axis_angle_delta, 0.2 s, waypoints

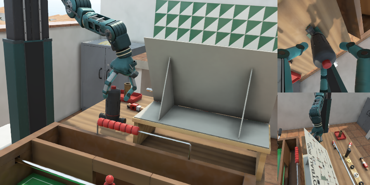R 592 -75 133, -23 -18 -96, -75 -60 29, 90, tips 0 -53 153, 46 27 152, -46 27 152. Camera 1301 -855 480, -57 76 -31, 79 61 6

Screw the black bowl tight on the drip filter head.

position: 0.0 0.0 0.1; gripper: 9.0; thumb: 0.0 0.0 -0.1; index: 0.0 0.0 0.0; middle: 0.0 0.0 0.0
